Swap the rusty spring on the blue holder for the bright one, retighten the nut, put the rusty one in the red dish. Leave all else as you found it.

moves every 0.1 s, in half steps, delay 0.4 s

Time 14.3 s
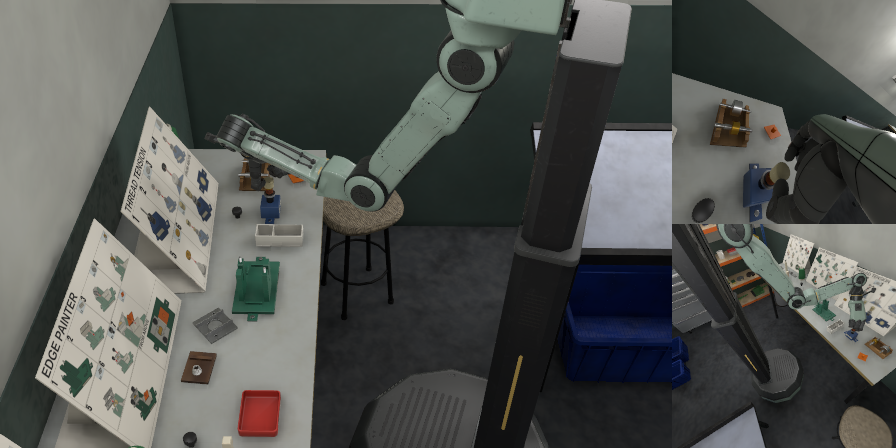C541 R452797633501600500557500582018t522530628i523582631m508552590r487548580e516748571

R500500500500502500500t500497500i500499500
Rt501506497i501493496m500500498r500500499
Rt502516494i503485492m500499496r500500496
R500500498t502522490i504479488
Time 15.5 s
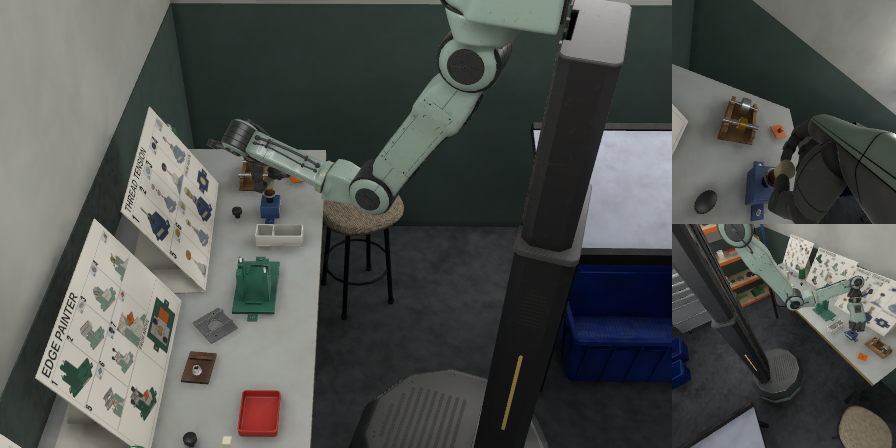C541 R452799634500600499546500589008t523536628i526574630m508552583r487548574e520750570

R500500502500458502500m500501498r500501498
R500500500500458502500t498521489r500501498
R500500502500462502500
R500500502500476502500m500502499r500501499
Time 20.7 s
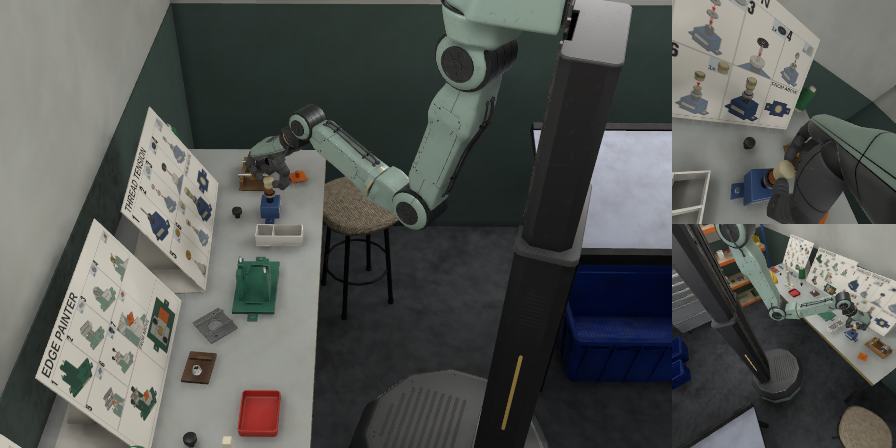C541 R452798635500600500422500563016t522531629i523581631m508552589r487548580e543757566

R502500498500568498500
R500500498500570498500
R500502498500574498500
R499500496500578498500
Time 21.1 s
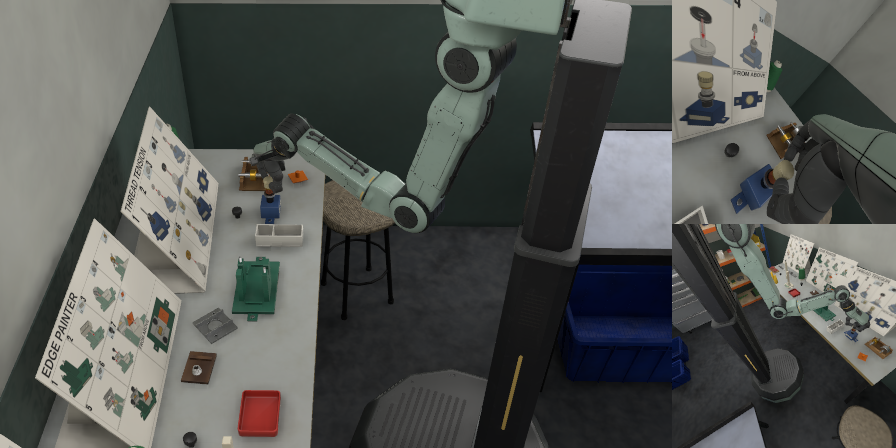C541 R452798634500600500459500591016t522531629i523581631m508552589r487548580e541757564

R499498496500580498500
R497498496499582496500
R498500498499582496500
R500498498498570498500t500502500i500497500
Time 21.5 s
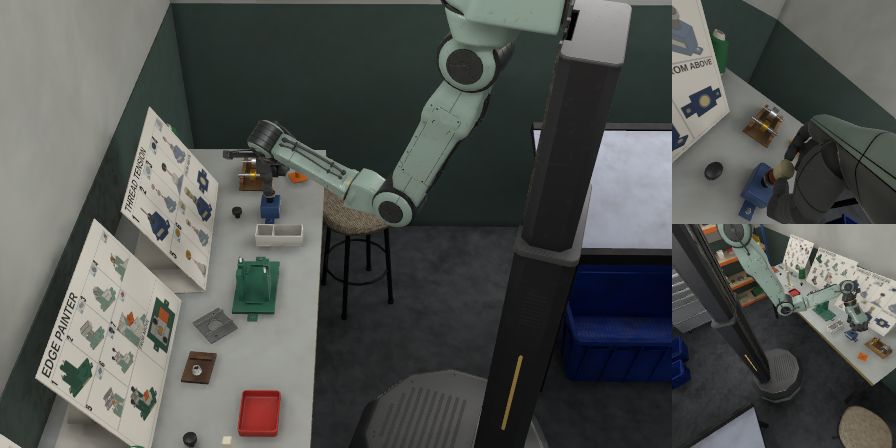C541 R453799634500600499512501599016t522531629i523581631m508552589r487548580e530754566

R502498498498540498500t500505500i500495500
Ri500495500
R500498500i501495500
Rt500498499i500499499
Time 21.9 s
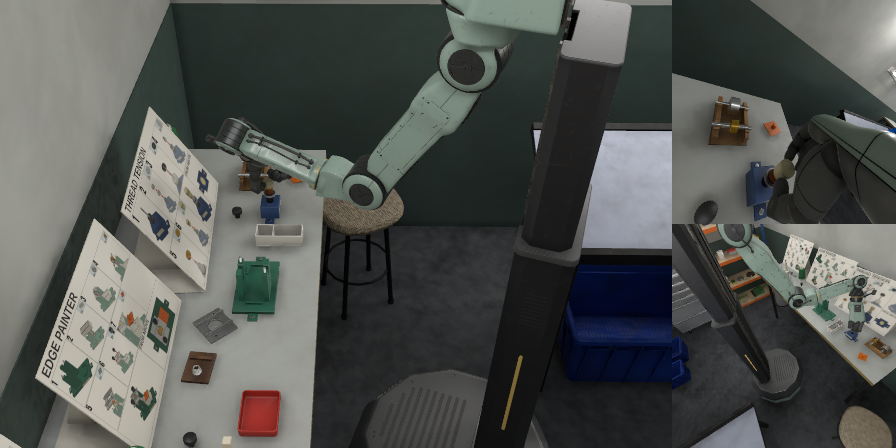C541 R452799633500600500568500573016t522531629i523581631m508552589r487548580e513746573

Rt500500498i500497498m500500499r500500499
Rt500503498i500496498m500500496r500500496
Rt500505498i501494497
Ri501495498m500500496r500500496
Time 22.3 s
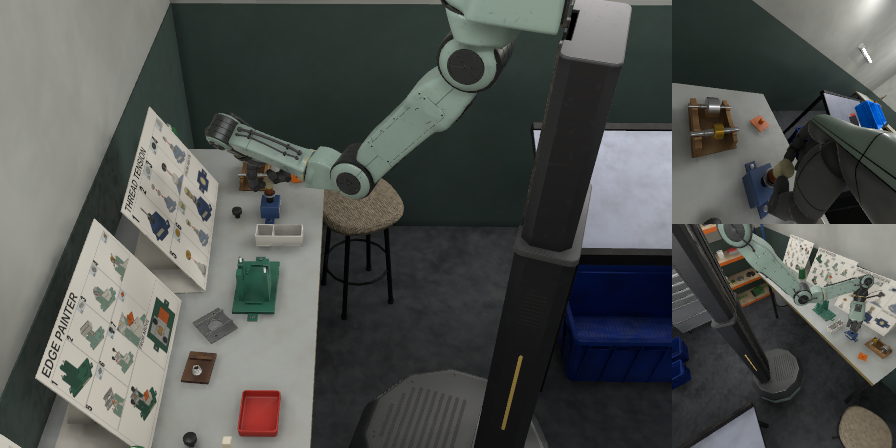C541 R452799633500600499580500560011t522535629i523577631m508552589r487548580e508742575

R500498500500490500500t500505499i501494498m500500496r500500497
R500498500500460500500m500500496r500500497
R500500502500432500500m500500496r500501497
R502500502500420502500t501505498m500500496r500501497
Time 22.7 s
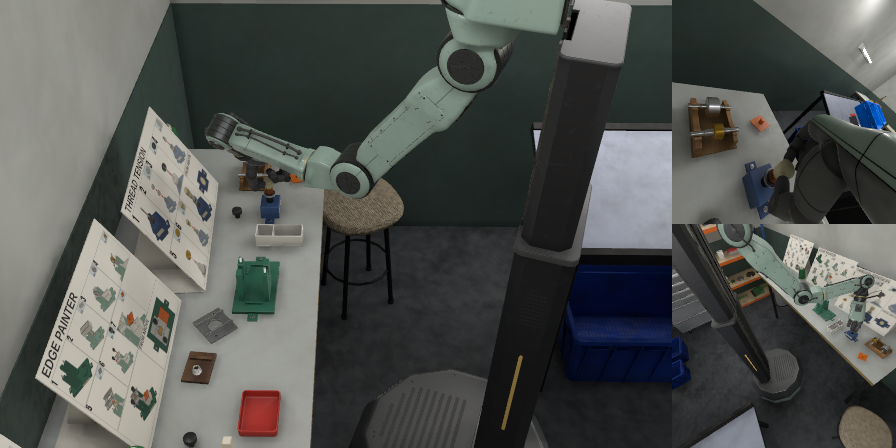C541 R452799633500600499580500560011t522535628i524576630m508553586r487548576e508742575

R500500502502418502500
R500500502502420500500m500500497r500501497
R501500504500422500500
R498500502500424502500i501493497m500501498r500501498
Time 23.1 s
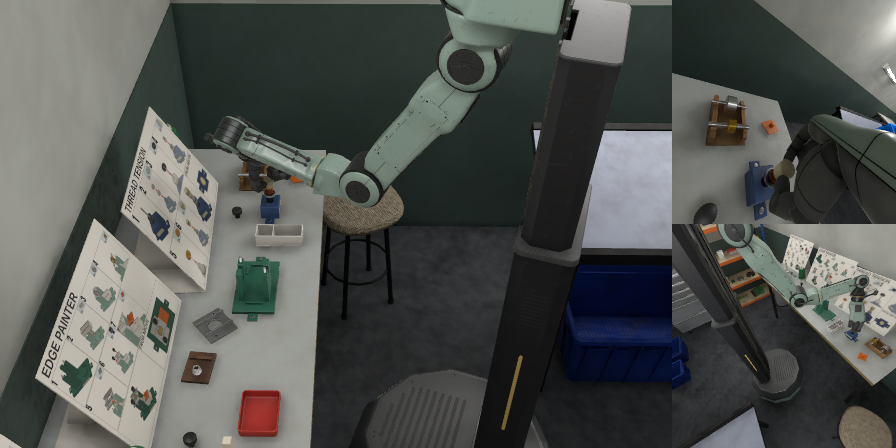C541 R452799633501600499559501581010t522535628i524576630m508553581r487549573e516747572

R498500502500428502500
R498500502500434502500m500501498r500502499
R498500502500438502500
R498500502500438502500
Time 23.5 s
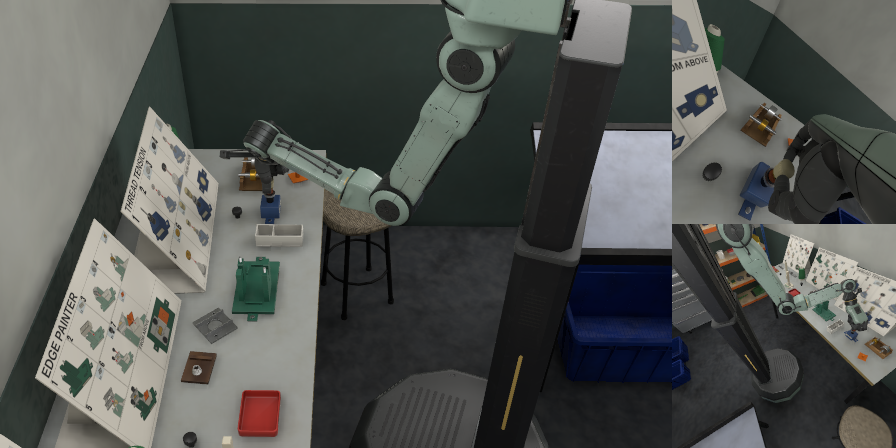C541 R453799634502600499501501600010t523535628i524576631m508553578r487550569e532755566

R498500502500440502500
R498500500500442502500
R496500501500440500500
R496500501500440500500
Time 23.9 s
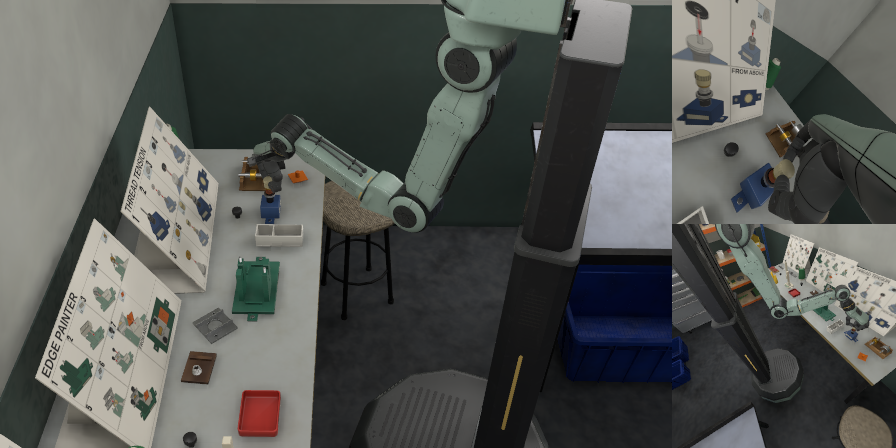C541 R452798634502600500450501587010t523535628i524575630m508554576r487552568e541757564

R496500501498440500500
R496500501498438500500
R496500501500434500500
R496500499500430498500
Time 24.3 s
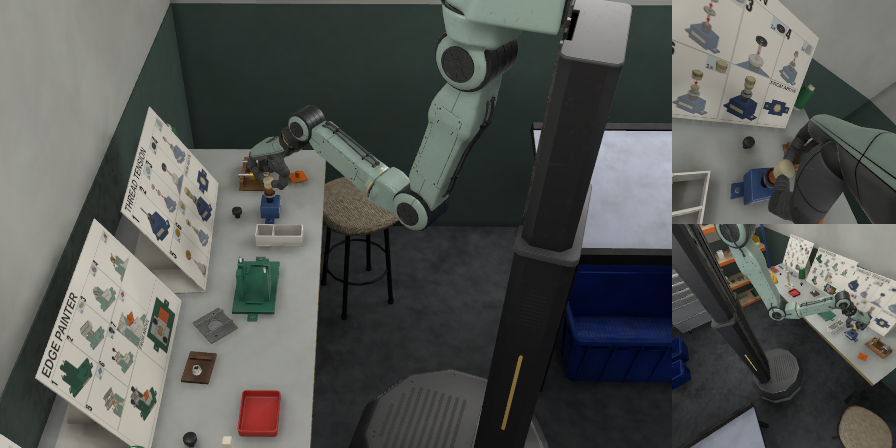C541 R452798635501600501416500555010t523535628i524575630m508554575r487552568e543757566

R496500499498426498500
R496500499498422498500
R495500497500420498500
R497500496500418498500
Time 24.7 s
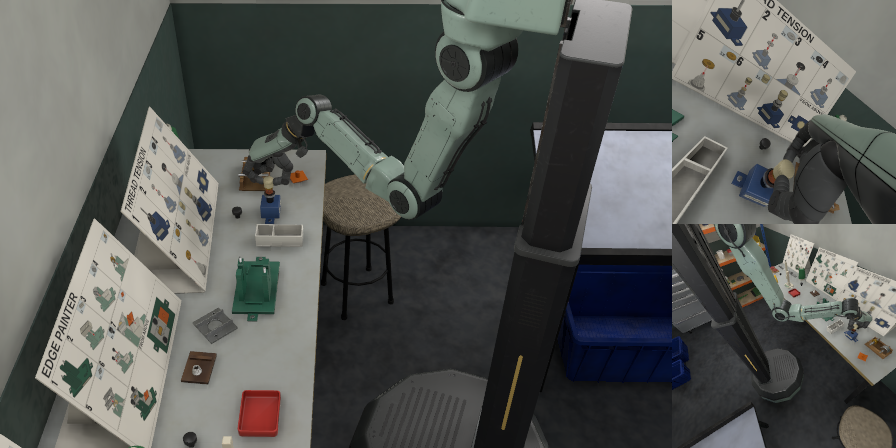C541 R451798635500600501400500509010t523535629i524575630m508554575r487552568e540755574

R497500496498418498500
R497500496498418498500
R497500496500416498500
R499500494499416496500
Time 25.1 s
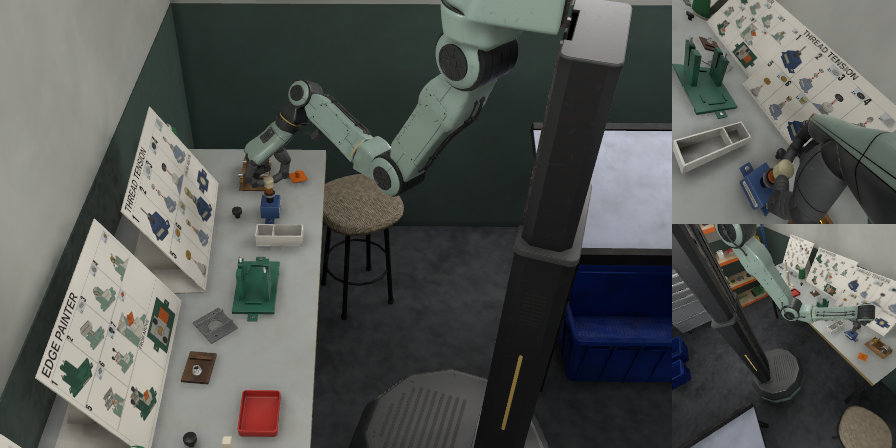C541 R451798635499600502412500452010t523535629i524575630m508554575r487552568e530749587

R499500494499416496500
R499500496499420496500t499504498i501495498
R499498496501448496500t499501499i500498499
R500498498501486496500t500499500i500499500
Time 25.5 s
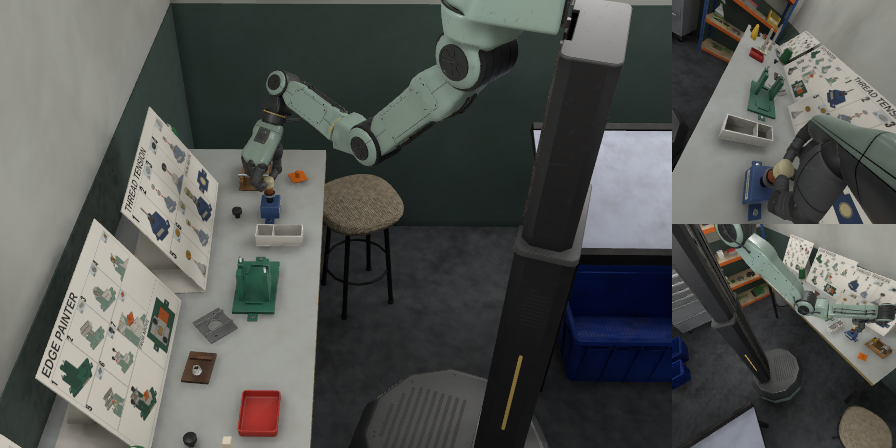C541 R450799634498600501458500409010t524535628i524575630m508554575r487552568e517737600

R500498500500530498500i500501500
R500500500500566498500t500499500
R502502502502580498500t500499500i500501500
R504502501500582498500t500497500i500502500
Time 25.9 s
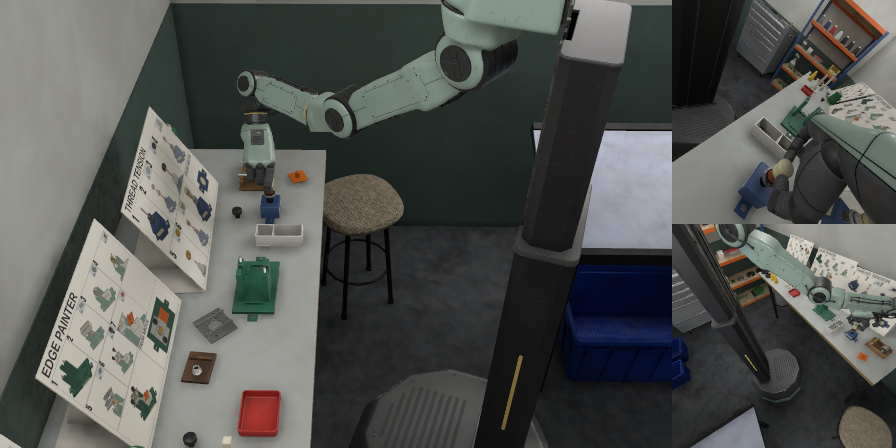C541 R450798633498600500511500401010t524535628i524576630m508554575r487552568e504723606

R504502499500582500500t500496500i499503500
R502502502500584500500
R504502499500586500500t500499500i500502500m500499505r500498504
R504502501500586500500t499501500m500498508r500499506
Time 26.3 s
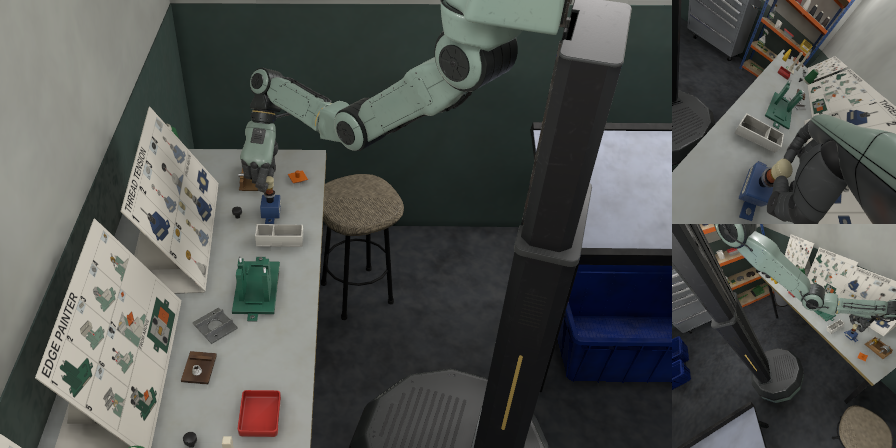C541 R450798634499600501472501404013t523533629i523577631m508554575r487552568e513733602

R504502501500582500500t499502500m500498509r500499506
R504502499500578500500m500500507r500499506
R504502499502576500500m500501506r500498505
R504502499502572500500r500498505
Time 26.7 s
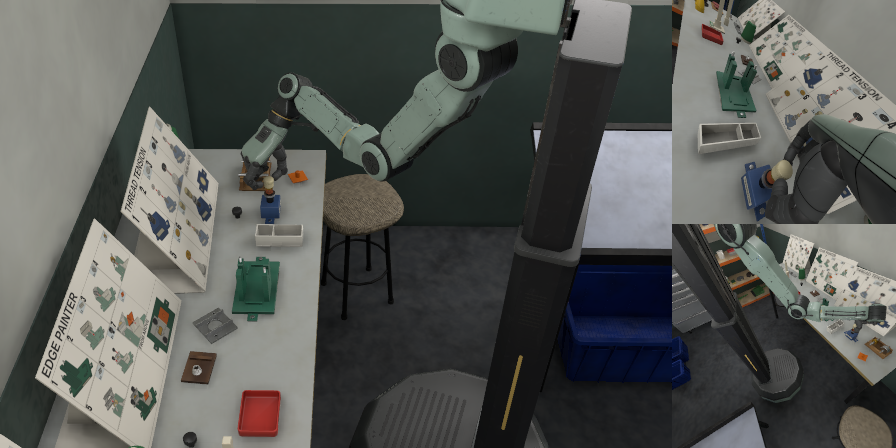C541 R450798634500600501420500441018t523530629i523580631m508554576r487552568e527746591

R502502498502568500500
R502502500502564500500m500500501
R504502499502562500500
R504502499502562500500
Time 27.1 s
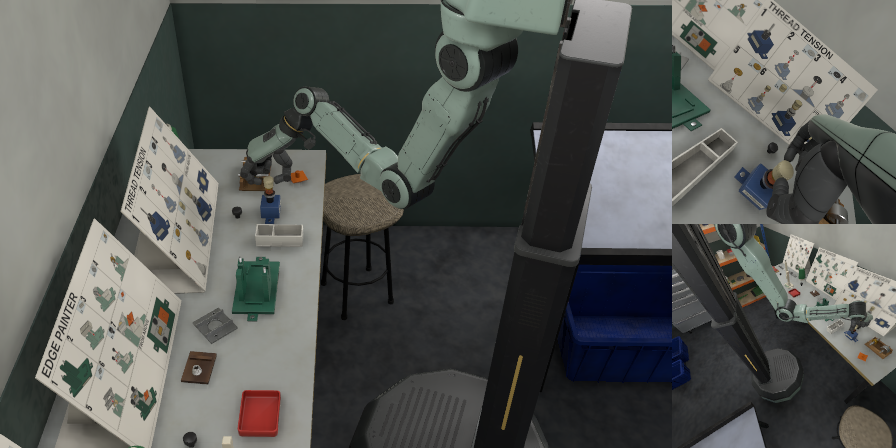C541 R451798635500600500400500498016t522531629i523580631m508552587r487549577e537754577

R502502498502560500500
R502502498502560498500
R502502498502560498500
R502502498500560498500m500500501
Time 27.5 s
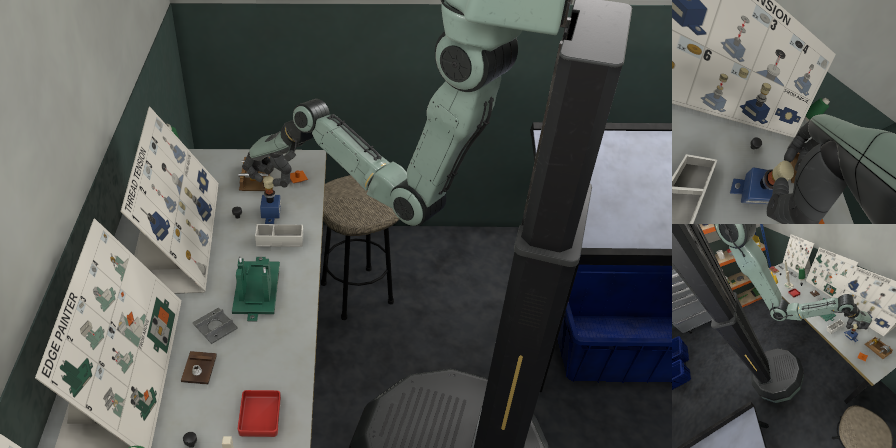C541 R452798635500600500411500546016t522532629i523581631m508553589r487548579e543757568

R502500498500564498500
R502500498502566498500
R502500498502568498500
R502502498500570498500
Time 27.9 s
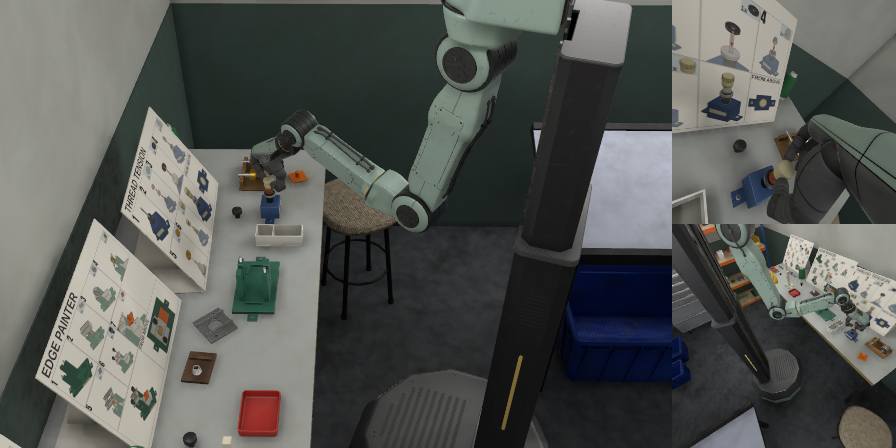C541 R452798634500600500441500581016t522532629i523581631m508553589r487548579e542757564

R500500498500574498500
R499500496500578498500
R499500496499580496500
R497500496499582496500
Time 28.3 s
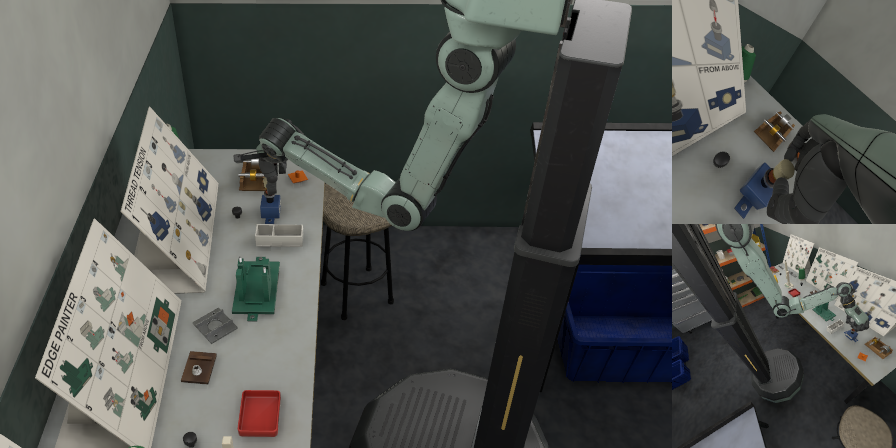C541 R453798634500600499488501599016t522532629i523581631m508553590r487548579e535756565

R498498498499582496500
R500496498499562496500t500504500i500496500
R502496500500528498500t500505500i500495500
R502500500i501495500
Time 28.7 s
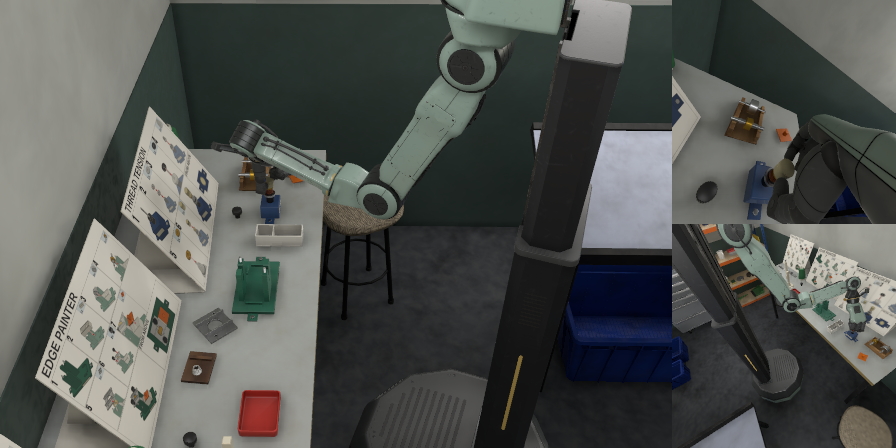C541 R453799633499600499546501589016t522532629i523581631m508553590r487548579e521750569

R502498500498502498500t500499500i500499500
Rt500500499i500498499m500500499
R500500500500500500500t500503498i500496498m500500496r500500497
Rt500505497i501495497r500500496
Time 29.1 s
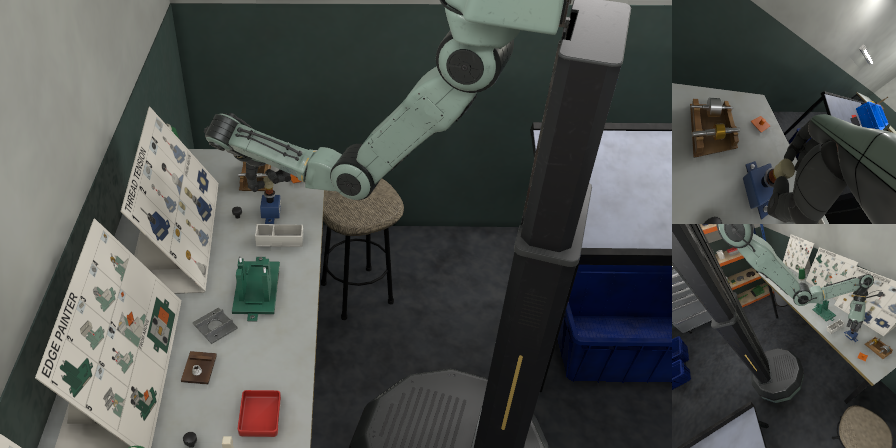C541 R452798633500600500579500561012t522534629i523578631m508553590r487548579e509743575

R500500498t500505498m500500496
Rt500506499i501494498m500500496r500500497
R500498500500482500500t500505499m500500496r500500497
R500500502500448500500m500500496r500500497
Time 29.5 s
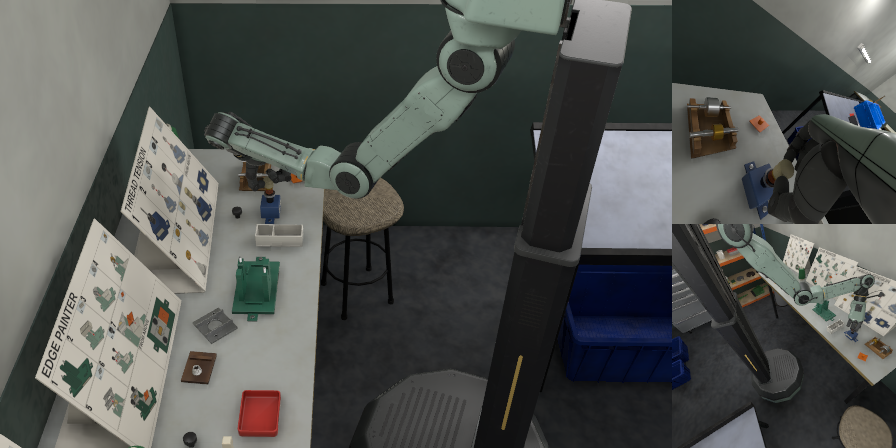C541 R452798633500600499580500560012t523534628i523576631m508553588r487548579e508742575

R500500502500426500500m500500496r500501497
R502500502500418500500m500500496r500501497
R500500502500418502500
R499500504500420502500m500501497r500501497
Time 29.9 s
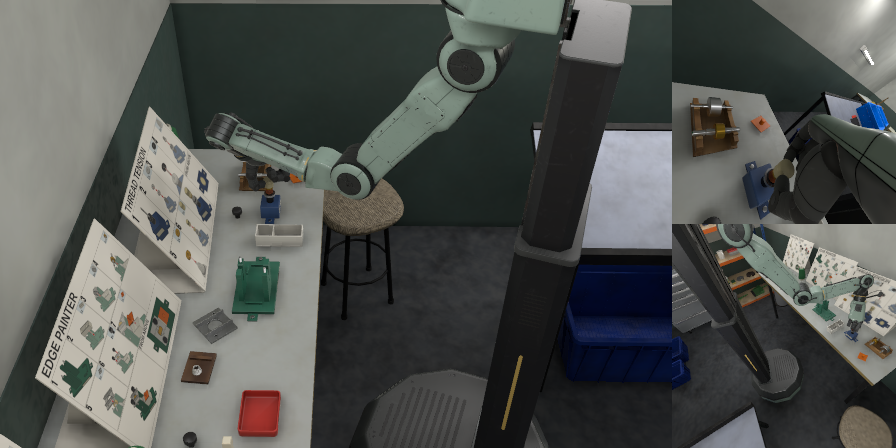C541 R452798633500600499576500565010t522535628i523576630m508553583r487548574e510743574

R498500502502422502500
R498500502502426502500
R498500502500430502500t501505498r500502498
R498500502500434502500
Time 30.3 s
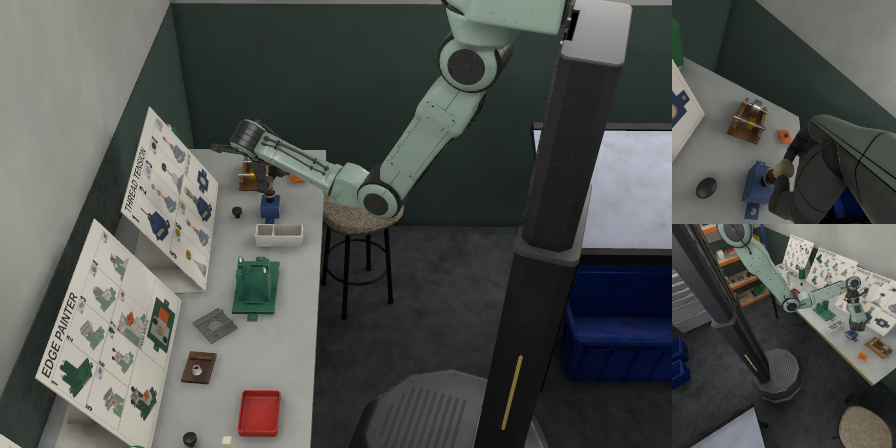C541 R453798634501600499526501596010t522535629i523576631m508553578r487549571e525752568

R498500502500438502500
R498500502500440502500
R498500500500440500500
R496500501500440500500
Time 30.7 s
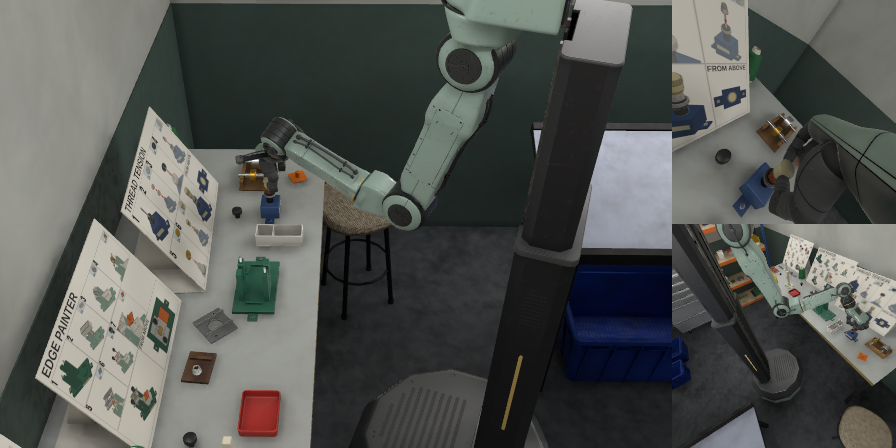C541 R452798634501600500469501595011t522535629i523576631m508554576r487551568e538757564

R496500501500440500500
R496500501500440500500
R496502501498440500500
R496500501498436500500
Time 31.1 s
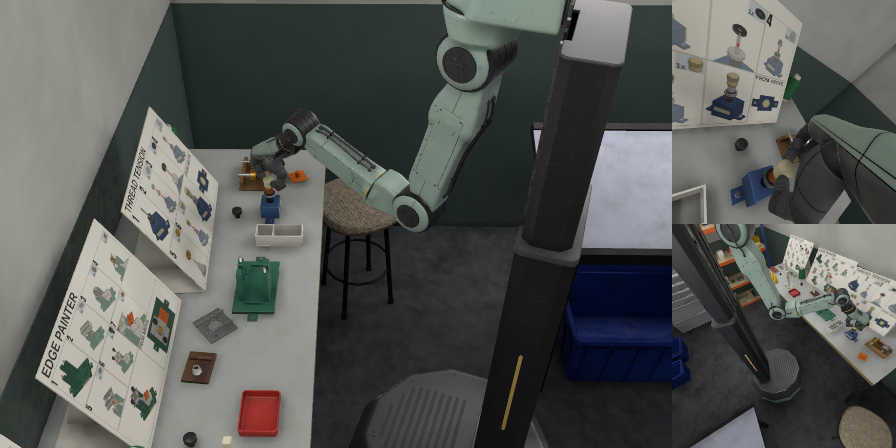C541 R452798635501600501429500570011t522535629i523576631m508554576r487552567e543757565

R496500499498432500500
R496502499498430498500
R496500499500426498500
R495500497500422498500
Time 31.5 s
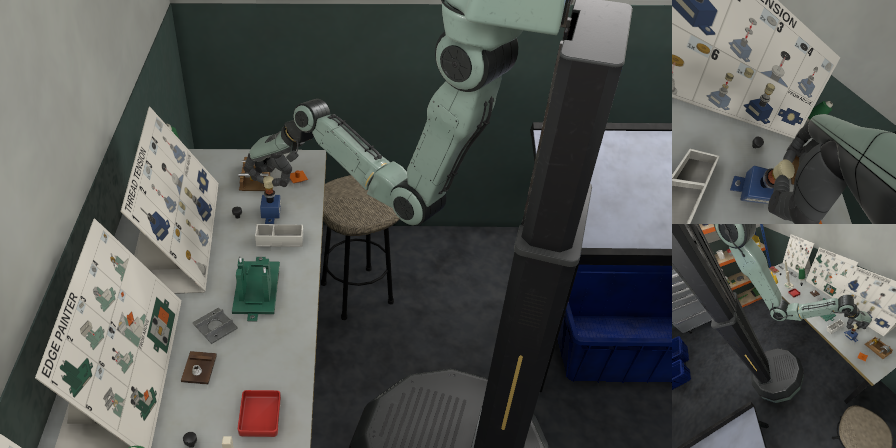C541 R452798635500600501405500531011t523535629i524575631m508554576r487552567e542756570

R495502497498420498500
R495500497498418498500
R497500496500416498500
R497500494499416496500
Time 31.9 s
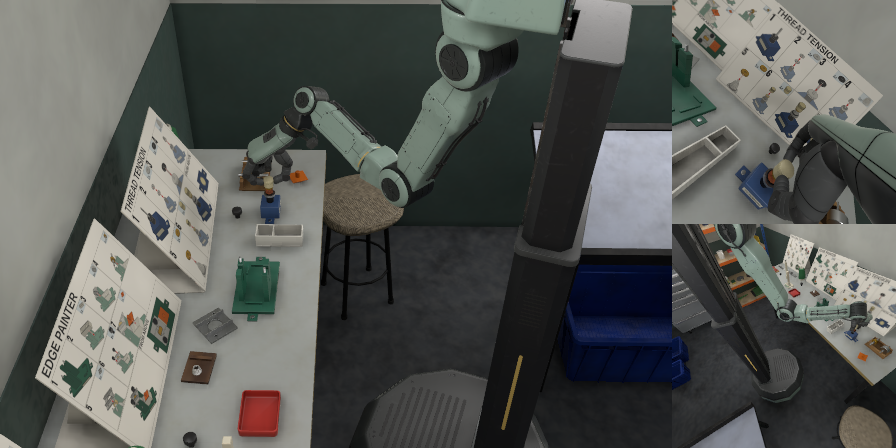C541 R451798635500600502403500476011t523535629i524575631m508554576r487552567e535752581

R497500494499416496500
R499500494499416496500
R499500494499416496500
R499500496499428496500t500504499i501497499
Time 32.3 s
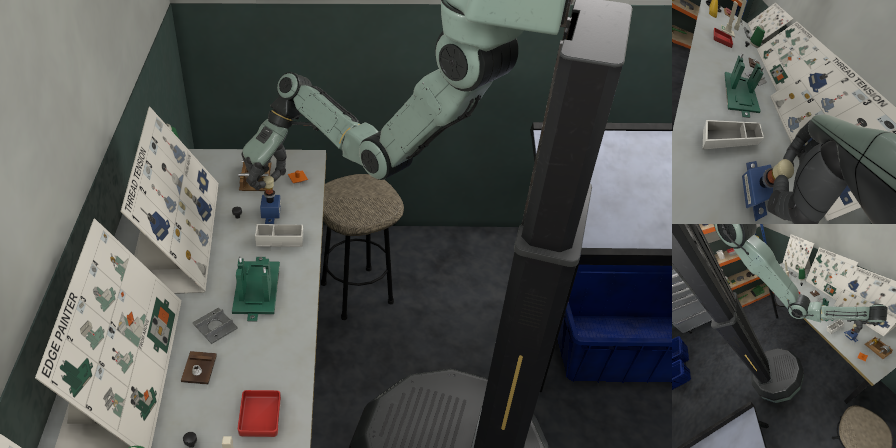C541 R450798634498600502435500424011t523535629i524575631m508554576r487552567e523742595

R501498496499460496500t500501500i500499500
R500498498501498496500t500499500i499500500
R500500500502540498500i500501500
R502500500500570498500t499499500
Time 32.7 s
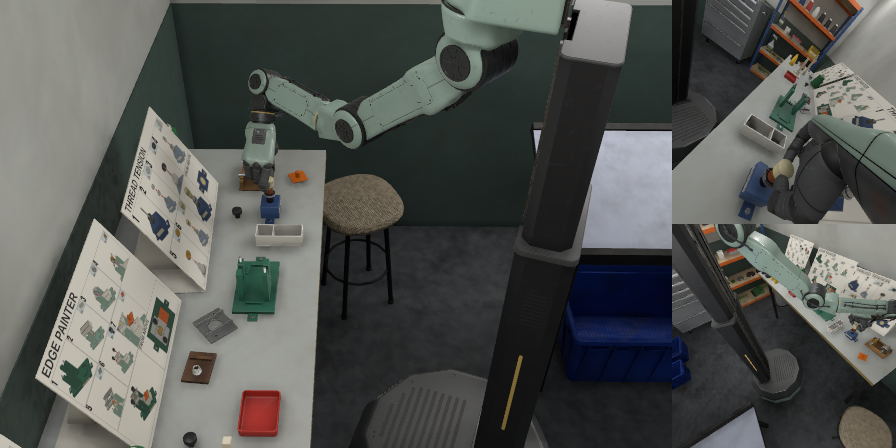C541 R450798634498600500494500400010t524535628i524575630m508554576r487552567e508728604

R502500502500582498500t500498500i500501500
R502502502500584498500t500496500i499503499
R504502499500584500500
R504502499500584500500
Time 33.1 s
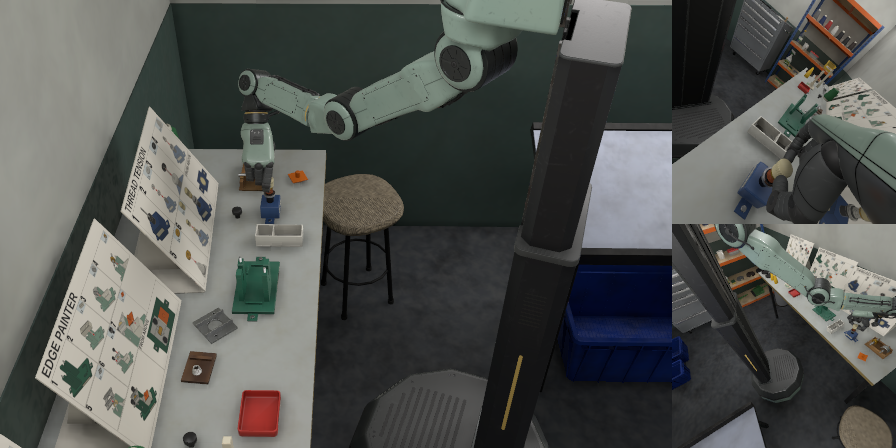C541 R450798634498600501498501400012t524534629i523577631m508554576r487552567e507727605

R504502501500584500500t500500499i500502500m500499505r500498505
R504502501500584500500t499502500m500500507r500498506
R504502501500582500500m500500507r500499506
R504502499500578500500m500500507r500499507
